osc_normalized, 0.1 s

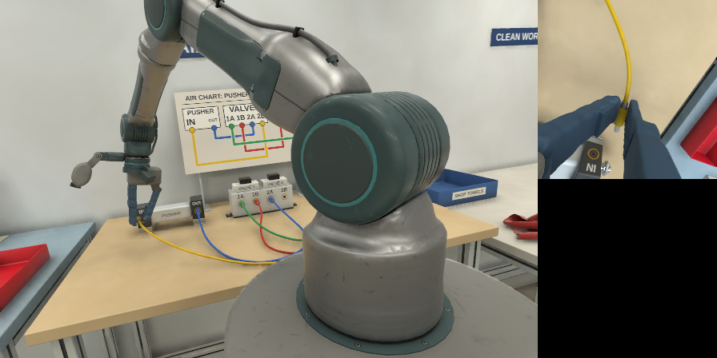R 512 467 952, -10 16 -98, -44 88 19, 12. Base. Camera -272 119 1230, 97 -3 -24, -5 -100 -8

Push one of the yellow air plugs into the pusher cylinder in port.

[0.104, 0.041, -0.052, -0.015, -0.017, -0.083, 1.00, 0.000, 0.000, 0.000]
